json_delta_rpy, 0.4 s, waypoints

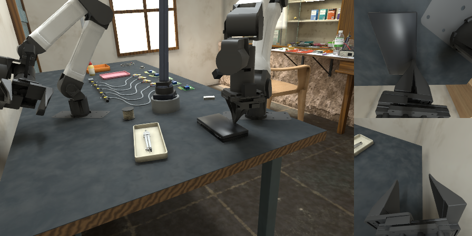R 286 -288 122, 75 48 -46, 66 -61 44, 75. L 165 233 31, 6 0 -100, -36 93 -2, 0. Camera 815 213 298, -91 -20 -37, -18 98 -7

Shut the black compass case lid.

{"left": {"position": {"x": 4.9, "y": 2.6, "z": 25.6}, "rotation": {"roll": 0.7, "pitch": -0.7, "yaw": -0.6}, "grip": 0.53}}
